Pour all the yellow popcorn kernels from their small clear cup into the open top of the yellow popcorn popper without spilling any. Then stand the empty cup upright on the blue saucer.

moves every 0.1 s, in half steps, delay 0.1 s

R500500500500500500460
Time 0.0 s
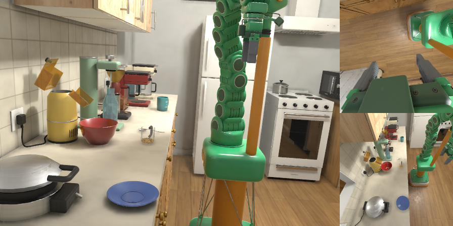C514 R572513508500600499506501600094e563454574

R494504501500498500460
R486506504500494500460
R471514508500488500500e491500509
R453524510500482502500
R433534515500476502500
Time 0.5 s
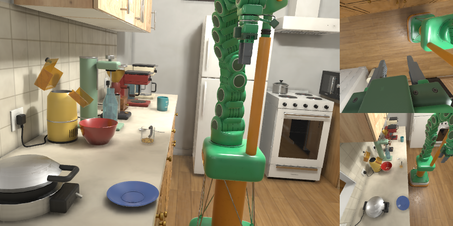C514 R567515509500600500499500600052e562454576

R420538522498470502500
R413544529499466504500e434526535
R411548531499466506500e434530537
R415550531499466506500e439532540
R416552537497466508500e439536546
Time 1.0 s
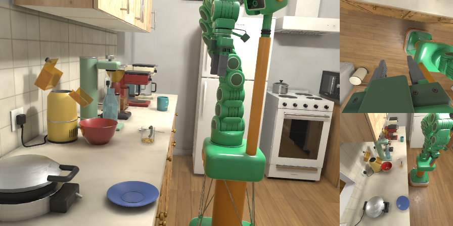C514 R544528516497600498470501595052e546460584

R419550543497468508500
R421550544497468508500
R425554548495468509500
R428552552495470507500e446554569
R434554553495470509500e451560573
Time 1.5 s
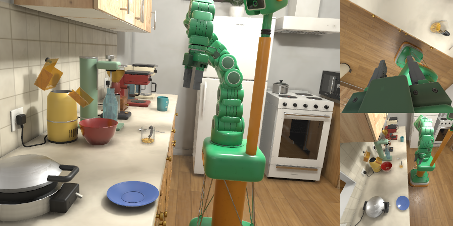C514 R522543528491599492442501581052e530471599

R436554552493472509500
R446550553493474507500
R454544552495476507500
R460542547495478507500
R465536543495482505500
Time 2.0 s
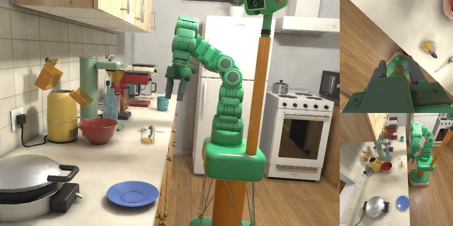C514 R506557543487598484423500563052e520488620

R473530538494486503500
R478528535494486503500
R478528535494486503500
R478528535494488503500
R480528537496488502500
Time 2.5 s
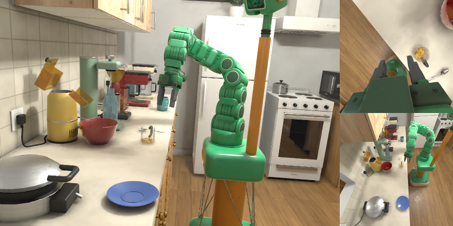C514 R499566553486596476414501552052e521496634

R480526537494486503500
R481528539492486503500
R481528539492488503500e521506542
R483530540494488503500e521504538
R481530543492486503500e519508538
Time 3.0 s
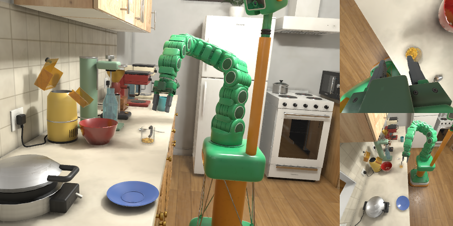C514 R494574562487594470409500542052e526498646

R483530544492486503500e519510540
R485530544492488503500e519512538
R488532546492488503500e517514538
R486532546490488503500e513518541
R486534552490488501500e512520543
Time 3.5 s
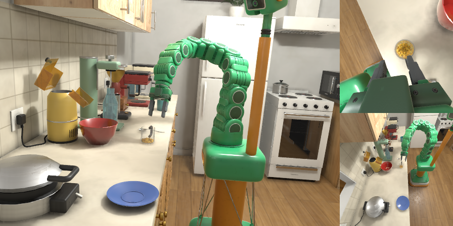C514 R489584576488591460404500529052e531501656

R487534554490488503500e512522545
R488530548492490503500e509520539
R493526539494492501500e506516531
R496518529494494501500e505510520
R496510519e503502512
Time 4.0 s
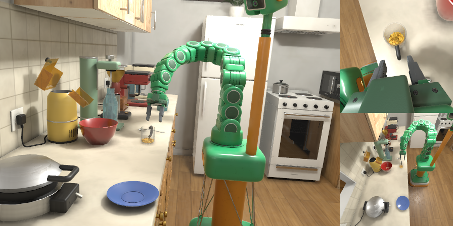C514 R486592589490587452402500519052e534507668

R499504508e502498504
R500502502500500500500e500498500
hold
hold
R499506494
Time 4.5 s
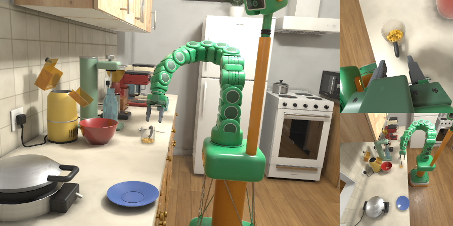C514 R486593590491586451402500519052e534508669

R497514488500500500488e484488482
R494528481500502500500e471478465
R493540475500502500474e460484459
R493546473500502500500e457500463
R491542475500500500500
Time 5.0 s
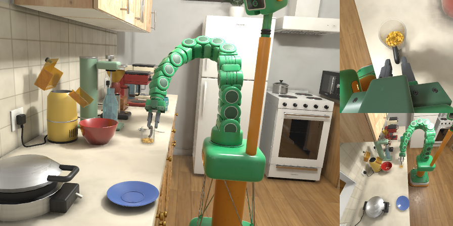C514 R484601586491587451402500519022e528505663

R490532481498492500500
R486518486494484501500
R485510492488478502500e476552531
R487502496484476502500e481556539
R489498493478478501500e487560542
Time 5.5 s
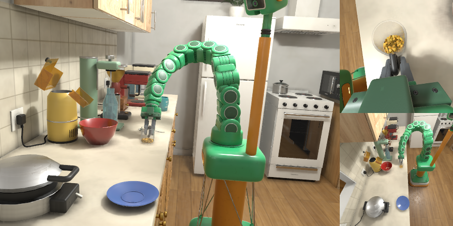C514 R481607582496584446400501508022e518513663

R489496493476480501500e484556536
R491496495476482499500e483542526
R493494495478486499500e480526517
R498496496482488498500e483516510
R498496496486492498500e485512508
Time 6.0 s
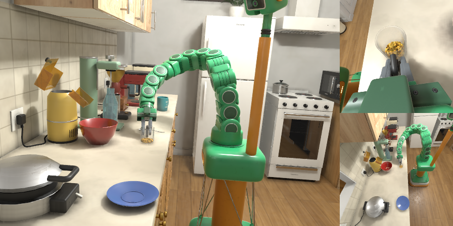C514 R479606580508569428401500489022e514526672

R498498498490496499500e490508503
R498500498e494504501
R498500498498498500500e496502501
hold
hold
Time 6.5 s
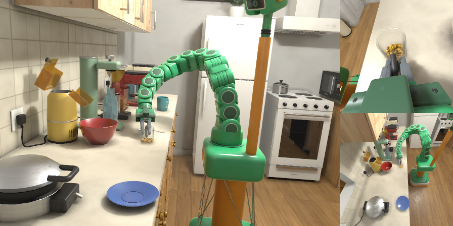C514 R478606579511564424401500485022e511528673

R502500500500500500478
hold
hold
hold
hold
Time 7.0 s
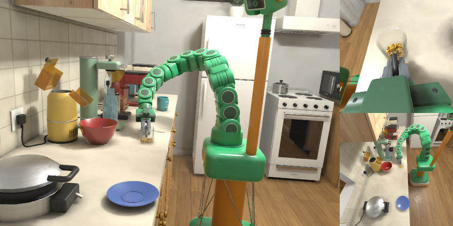C514 R478606579511564424401500485016e511528673

hold
R500492500
R500484500e501478494
R498474500500504500500e505462491
R496464499500510500500e513454490
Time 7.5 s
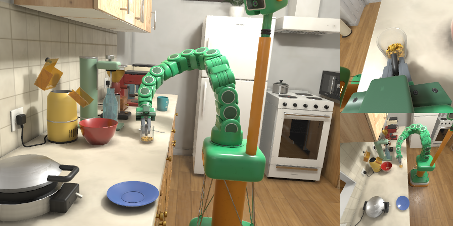C514 R478604579511565424401500485016e512526672

R492454497500518498500e523450493
R488448498498524498500e536450495
R481438496498530500500e548448494
R473428495500536500500
R468422490500542500500
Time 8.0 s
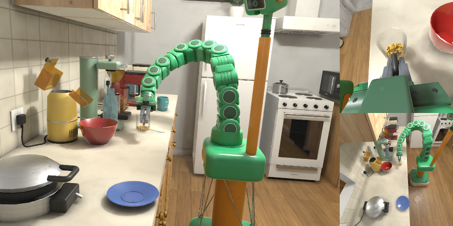C514 R474589579494565424400500508016e519512669

R460416487500546500500
R452416488504550499500
R442416489508552499500
R442426489514550496500e535402393
R442434491518546498500e527410380
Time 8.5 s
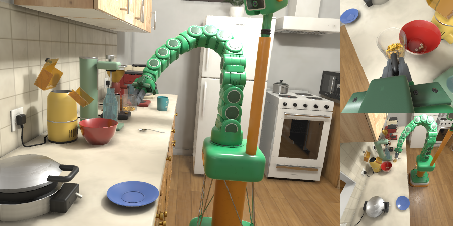C514 R461566576463569438414500551016e533488654

R444440491520542499500e522420368
R442444491524540499500e515434363
R440446491526540499500e508448354
R436446492528540500500e501464351
R434448490531542502500e491482352
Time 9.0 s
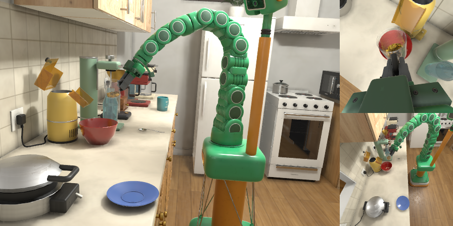C514 R445550573446580473440487579016e538467618

R428444491529542506500
R431452493527538509500
R434462492525534509500
R441468493519530510500
R445476495513526510500
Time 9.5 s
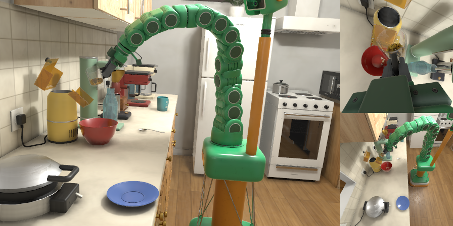C514 R427537571440579514473463589016e533467580

R453482496511522511500
R462492499507516509500
R470496500505512507500
R480498503503508506500
R490498501502504504500
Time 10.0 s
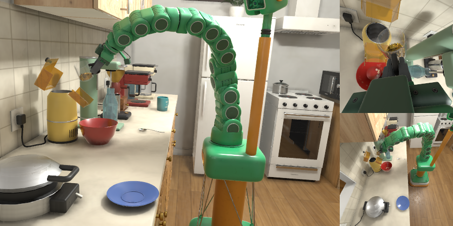C514 R417534570438572530491455589016e524475567

hold
R498498500
hold
hold
hold
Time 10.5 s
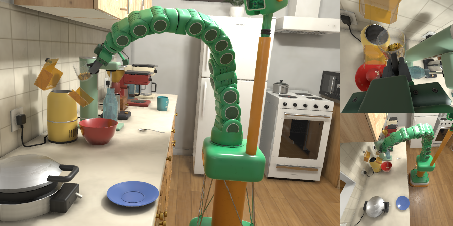C514 R416534570437571532493454589016e523477565

R498500502502500500500
R493500505508500497500
R487502508515500494500
R481506508521500491500
R477510511527500489500
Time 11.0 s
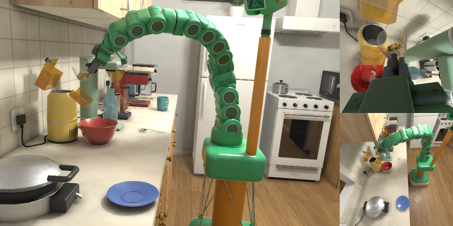C514 R414534571440570537491447585016e520478564

R475508507531500488500
R477508507534500486500
R476510505534500486500
R478510503535500488500
R482510498535500488500
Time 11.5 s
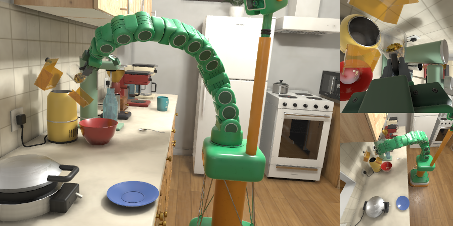C514 R408536573448564556484428567016e506489559

R484508498534500486500
R486510498534500486500
R487508496534500486500e460554473
R485510496534500486500e463546464
R487508492533500488500e469546462
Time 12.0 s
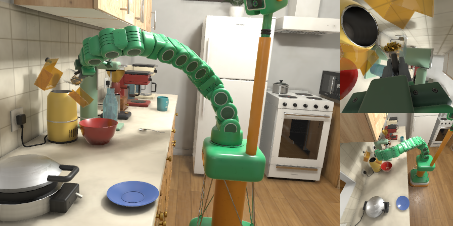C514 R403539572456547576471412538016e494505553

R488508487533500488500e473546463
R493502489531500488500e479540464
R495502489527500489500e484534468
R495498489523500491500e488526471
R495496489521500491500e492522471
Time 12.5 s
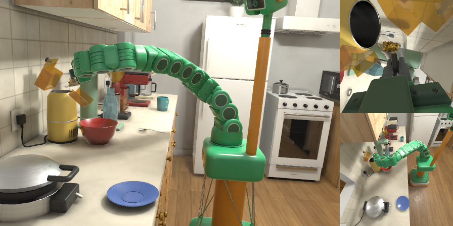C514 R401541570461531587462409515016e487516543

R495498491521500491500e491520475
R495498491521500491500e493520477
R497496488519500494500e495520478
R497496490519500494500
R497496490519500492500
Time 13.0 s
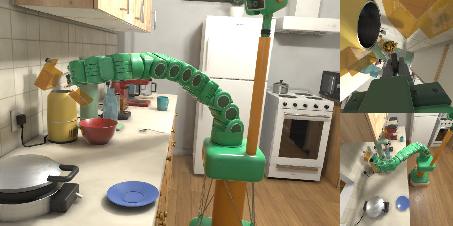C514 R399540567462515591454411495016e484522536

R497496492519500492500
R499496490519500494500
R497498488519500494500
R497500488519500492500
R497498488521500491500
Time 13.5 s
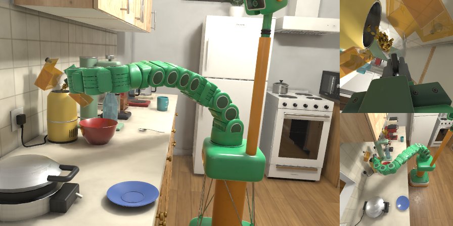C514 R398539564463501593448417480016e482530533

R497496488521500491500
R497498488521500491500
R497498490519500494500
R499498490515500494500
R499498494511500495500
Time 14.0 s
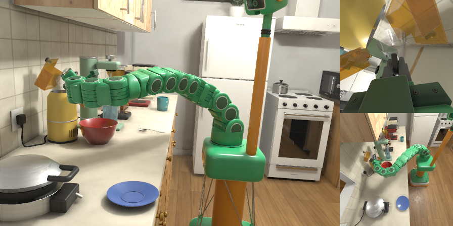C514 R397539561462486592441427465015e481538530

R499498496
R500500498502500500500
R500500500
hold
hold
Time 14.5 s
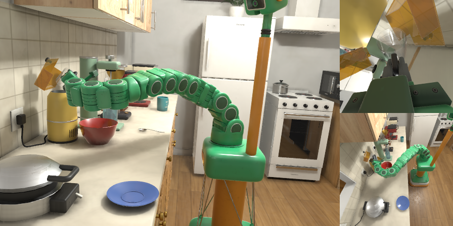C514 R397539560462483591440430462015e481539530

hold
R504494499498498498500
R512488498492498499500
R525482493484496500500
R536476483478494499500
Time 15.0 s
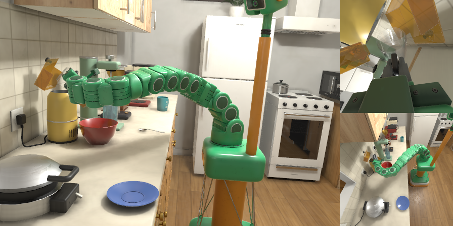C514 R399538560461487591440428464015e483536530

R551476469469494496500
R563482456461492495500
R573490440457490497500
R574504430455492496500
R575510422453492496500
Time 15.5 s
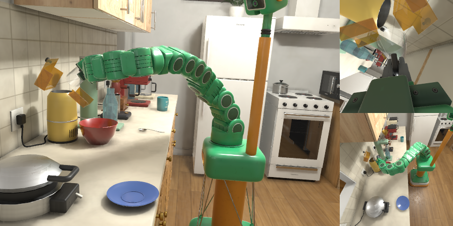C514 R413533550454514588440422482015e500515527

R570520418451490496500
R568526417451490494500
R566526417451490494500
R566532413451490496500
R563536411453490496500
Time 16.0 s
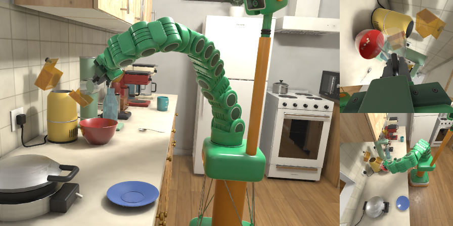C514 R435539524448556564437424515015e519497526

R561538412453490496500
R559540410451488494500
R561544410451488494500
R559542412451490496500
R557546412451490496500e530474530
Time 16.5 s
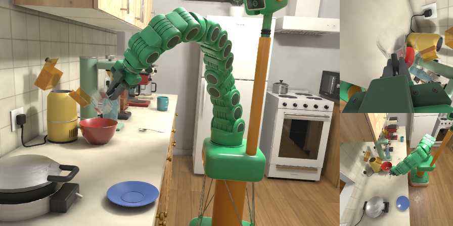C514 R451550502446578532431437537015e532486530

R557550410451488494500
R557552410451488494500
R553550413449488496500
R554558415449488496500
R552560417451488496500
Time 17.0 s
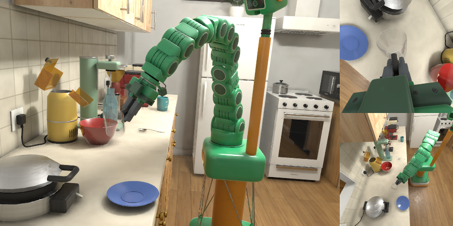C514 R468564475449584484424465555015e540483536

R548560419451488496500
R545562426453488496500
R538562437455488498500
R533560445459490497500
R525560461471492498500
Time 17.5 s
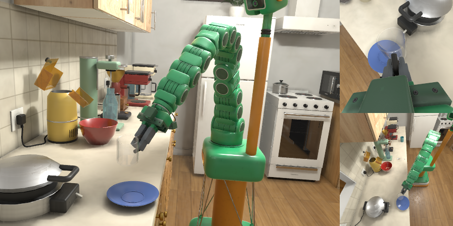C514 R480580456455572448418489557015e542492536

R518558469482494498500
R514556480
R506550487
R501536494
R500522500
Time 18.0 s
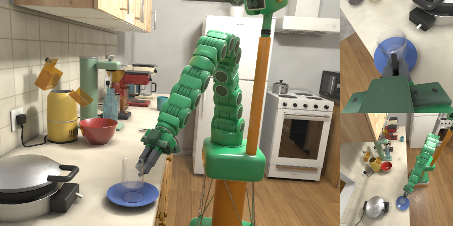C514 R485596448458565436416499554015e541503529

R500510500498500500500
hold
R500498500
hold
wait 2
R503502496
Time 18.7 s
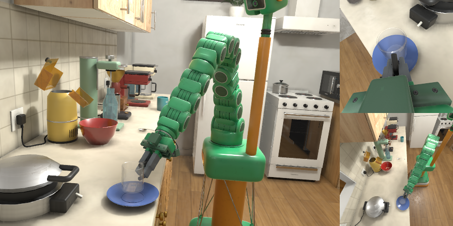C514 R485598448458564436416500554015e540505528

R505508493
R505516491
R503520494
R501520496
R500518500
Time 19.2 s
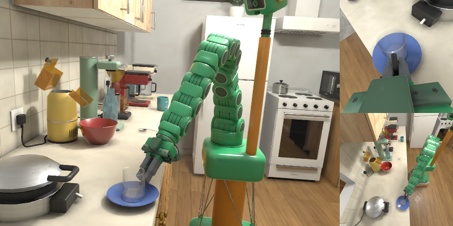C514 R486602446458564436416500554015e541508526

R500512502
R500508502
hold
R500502500502500500500
hold
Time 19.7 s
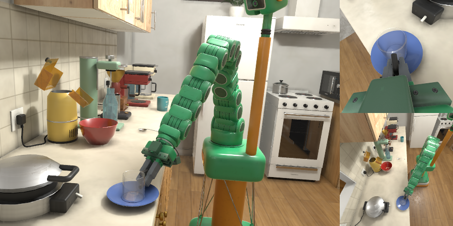C514 R486604446458564435416500554015e541510524

hold
R500502500502500500527
hold
hold
hold
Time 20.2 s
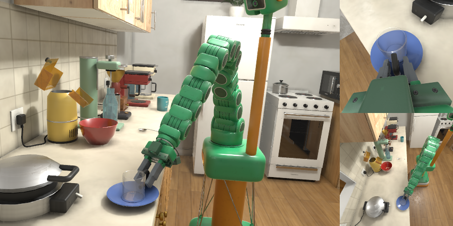C514 R486604446458564436416499555040e542510524

hold
R503496506500500498500
R507492511
R513480521
R518466528
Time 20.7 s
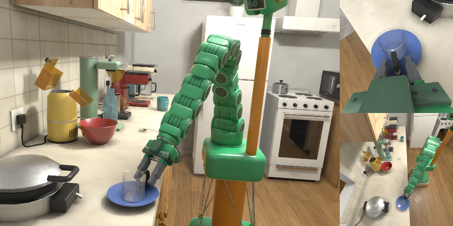C514 R487603447458565436416500555042e542509525

R523452535
R525444537
R522444531
R517446524
R512456519
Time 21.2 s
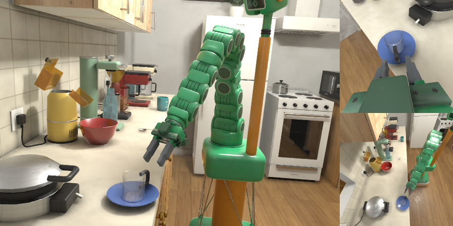C514 R493589457458564436416500554042e548497536

R508466513
R505476509
R503486506
R502494502
hold
